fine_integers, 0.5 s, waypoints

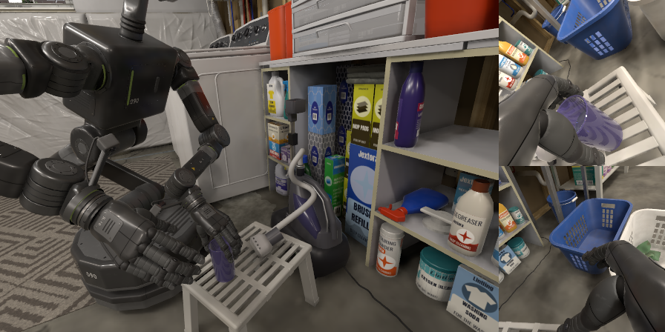R 530 -384 531, 40 58 -71, 82 -57 0, 96, tips 15 -12 123, 21 104 125, 4 106 126, -12 107 122, -28 103 103. L 471 -186 336, 15 0 -99, -93 33 -14, 88, tips 15 4 125, 21 -98 126, 4 -100 126, -12 -97 122, -28 -97 106. Camera 784 -664 802, -35 86 -36, 93 35 -9
53046,-38389,53093,-23175,-12138,-9577,9600,1518,-1190,12279,2095,10411,12476,420,10615,12566,-1221,10727,12183,-2778,10301,10299,47127,-18601,33613,-17494,24538,-1340,8757,1525,356,12473,2148,-9794,12568,415,-10009,12567,-1231,-9658,12199,-2757,-9651,10635

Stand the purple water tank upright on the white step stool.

53048,-38385,53108,-23173,-12137,-9578,9600,1523,-1194,12278,2120,10565,12453,424,10632,12564,-1218,10674,12189,-2790,10384,10238,46601,-17753,39772,-17495,24536,-1335,8791,1533,436,12471,2146,-9826,12573,415,-9809,12567,-1230,-9898,12204,-2772,-9828,10492
